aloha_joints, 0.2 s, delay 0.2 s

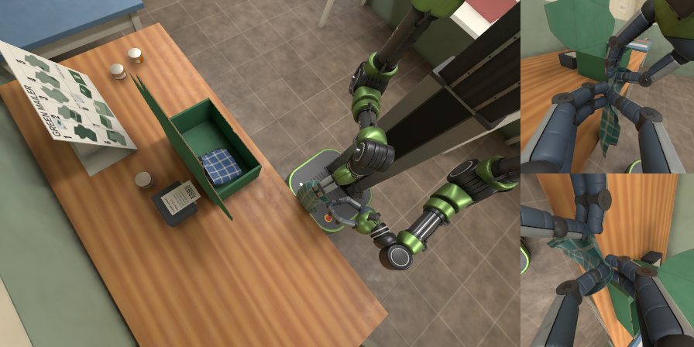R joints -37 -7 121 2 -115 46, 417 -41 182, 60 -9 -79, 78 -11 61, 0, tips 0 -5 147, 12 6 148, -12 6 148. L joints 6 -12 94 78 -109 -4, 405 22 174, 43 -88 -19, -90 -44 1, 0, tips 0 5 143, 12 -7 145, -12 -6 145. Torso joints 715. Base. Camera 765 -51 934, -28 -19 -94, -79 60 12
[0.100, -0.205, 1.634, 1.369, -1.898, -0.074, 0.00, 0.000, 0.005, 0.143, 0.012, -0.007, 0.145, -0.012, -0.006, 0.145, -0.640, -0.126, 2.108, 0.032, -2.010, 0.796, 0.00, 0.000, -0.005, 0.147, 0.012, 0.006, 0.148, -0.012, 0.006, 0.148, 0.715, 0.000, 0.000, 0.000]

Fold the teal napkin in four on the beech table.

[0.091, -0.266, 1.688, 1.386, -1.833, -0.072, 0.00, 0.000, 0.001, 0.142, 0.012, -0.003, 0.144, -0.012, -0.003, 0.144, -0.670, -0.163, 2.128, 0.031, -1.985, 0.833, 0.00, 0.000, 0.007, 0.141, 0.012, -0.005, 0.143, -0.012, -0.004, 0.144, 0.715, 0.000, 0.000, 0.000]
